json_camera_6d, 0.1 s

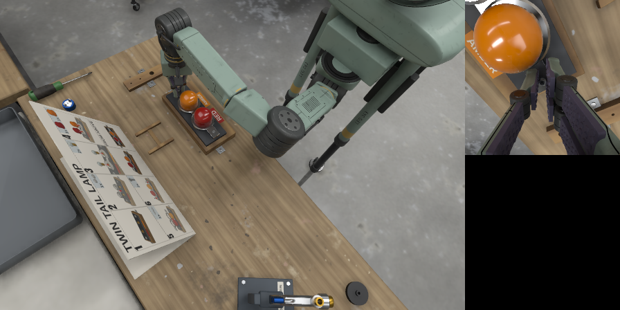R -171 -211 940, -11 42 90, -98 9 -16, 8. Camera 1714, 11 -42 -90
{"arm": {"position": [-0.171, -0.211, 0.940], "rotation": [0.149, 0.905, -0.399, -0.982, 0.089, -0.165], "gripper": 0.008}}

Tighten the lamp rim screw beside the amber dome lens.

{"arm": {"position": [-0.174, -0.212, 0.938], "rotation": [-0.356, 0.830, -0.429, -0.928, -0.370, 0.054], "gripper": 0.000}}
